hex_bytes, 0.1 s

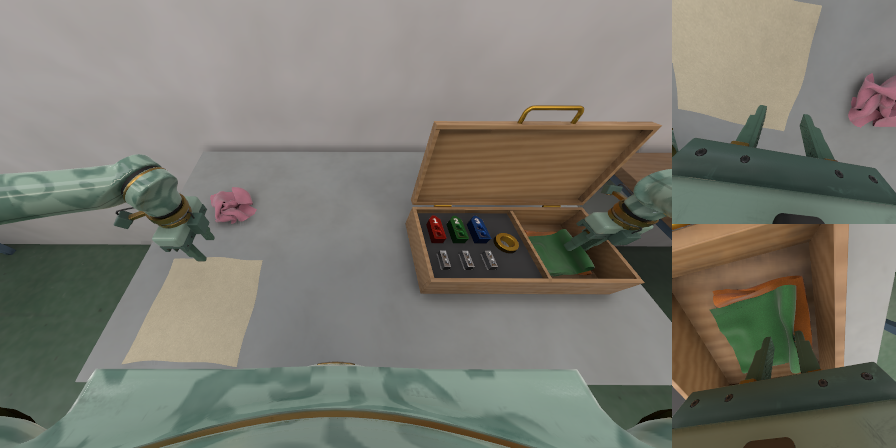R 661 533 308, 0 100 0, 100 0 1, 30. L -318 471 270, 0 100 0, 1 0 100, 48. Base. Head 0 54. Camera 593, 0 81 58, 100 0 0

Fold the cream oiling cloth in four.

8047FA79E800800800BAD800800800800800800902800800800800800
